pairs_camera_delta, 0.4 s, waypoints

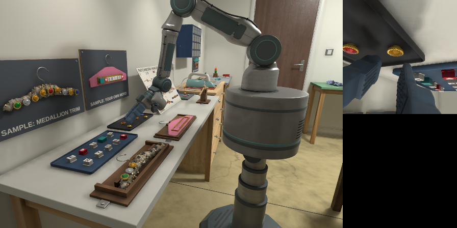R -202 32 968, -62 74 -24, 48 12 -87, 26. Base. Camera 350, 0 -96 -29

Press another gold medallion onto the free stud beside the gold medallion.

position x=+0 y=+9 z=+3 rotation rx=-0.1 ry=-0.2 rz=-0.1 | base forward=+0 left=+0 turn_left=+0.0
